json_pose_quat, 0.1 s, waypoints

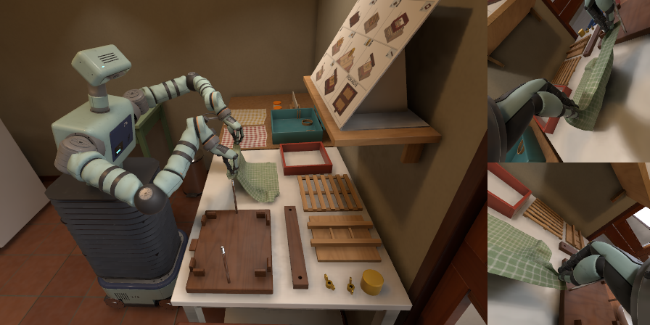R 601 -138 914, 10 -4 -99, 91 -39 11, 0, tips 13 33 105, 20 40 105, 3 39 105. L 598 86 913, 9 -5 -99, -86 51 -11, 0, tips 11 -34 106, 19 -41 105, 3 -39 106. Base. Camera 735 -903 1455, -10 83 -55, 99 7 -8
{"right": {"position": [0.601, -0.138, 0.914], "rotation": [0.044, 0.833, 0.551, 0.032], "gripper": 0.000, "thumb": [0.013, 0.033, 0.105], "index": [0.020, 0.040, 0.105], "middle": [0.003, 0.039, 0.105]}, "left": {"position": [0.598, 0.086, 0.913], "rotation": [0.027, -0.494, 0.868, -0.046], "gripper": 0.000, "thumb": [0.011, -0.034, 0.106], "index": [0.019, -0.041, 0.105], "middle": [0.003, -0.039, 0.106]}, "base": [0.000, 0.000, 0.000]}

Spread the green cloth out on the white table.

{"right": {"position": [0.583, -0.138, 0.896], "rotation": [0.057, 0.831, 0.552, 0.036], "thumb": [0.014, 0.048, 0.099], "index": [0.016, 0.029, 0.100], "middle": [0.004, 0.035, 0.103]}, "left": {"position": [0.581, 0.086, 0.896], "rotation": [0.033, -0.492, 0.868, -0.060], "thumb": [0.014, -0.054, 0.099], "index": [0.016, -0.029, 0.101], "middle": [0.004, -0.033, 0.103]}}
